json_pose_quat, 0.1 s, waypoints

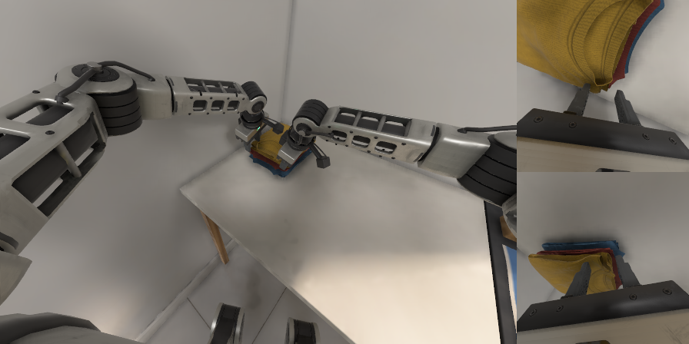R 556 -10 72, 40 14 -91, -83 48 -29, 46. L 631 122 71, 37 8 -92, -83 48 -29, 46. Base. Camera 120 14 437, 70 12 -70, 17 -99 0
{"right": {"position": [0.556, -0.010, 0.072], "rotation": [0.210, -0.506, 0.835, -0.046], "gripper": 0.046}, "left": {"position": [0.631, 0.122, 0.071], "rotation": [0.184, -0.507, 0.840, -0.061], "gripper": 0.046}, "base": [0.000, 0.000, 0.000]}

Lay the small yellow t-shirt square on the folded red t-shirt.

{"right": {"position": [0.554, -0.009, 0.072], "rotation": [0.209, -0.506, 0.836, -0.045]}, "left": {"position": [0.629, 0.122, 0.071], "rotation": [0.184, -0.506, 0.840, -0.059]}}
